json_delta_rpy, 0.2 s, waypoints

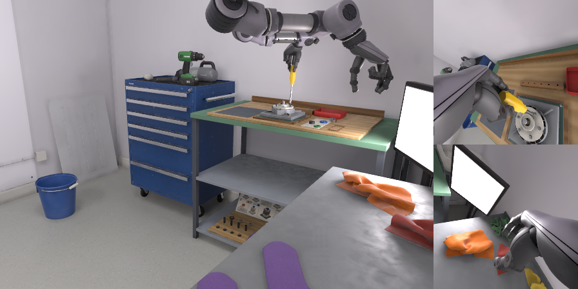R 380 -401 1121, 0 0 -100, 98 -18 0, 53, tips 15 13 124, 24 81 125, 5 81 126, -11 40 66, -27 38 59. L 469 426 1112, -6 0 -100, 0 -100 0, 19, tips 14 -28 124, 22 -63 126, 5 -60 125, -12 -43 56, -28 -40 51. Base. Camera -215 -1330 1243, 15 95 -29, 99 -16 1

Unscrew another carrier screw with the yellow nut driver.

{"right": {"position": {"x": -0.2, "y": -0.5, "z": -0.4}, "rotation": {"roll": 0.1, "pitch": 0.0, "yaw": 0.0}, "thumb": {"thumb_x": 0.7, "thumb_y": -0.7, "thumb_z": -0.1}, "index": {"index_x": 0.3, "index_y": 0.5, "index_z": 0.0}, "middle": {"middle_x": 0.0, "middle_y": -0.1, "middle_z": 0.0}, "ring": {"ring_x": -0.1, "ring_y": 0.0, "ring_z": 0.1}, "little": {"little_x": 0.0, "little_y": 0.0, "little_z": 0.1}}, "left": {"rotation": {"roll": 0.4, "pitch": -0.3, "yaw": -56.2}, "grip": 0.04, "thumb": {"thumb_x": 8.0, "thumb_y": -38.0, "thumb_z": -17.0}, "index": {"index_x": -2.0, "index_y": 25.8, "index_z": -11.1}, "middle": {"middle_x": 0.0, "middle_y": 11.5, "middle_z": -5.4}, "ring": {"ring_x": 0.2, "ring_y": 0.4, "ring_z": 0.3}, "little": {"little_x": 0.3, "little_y": 0.3, "little_z": 0.2}}, "base": {"forward": 0.2, "left": 0.3, "turn_left": 0.0}}
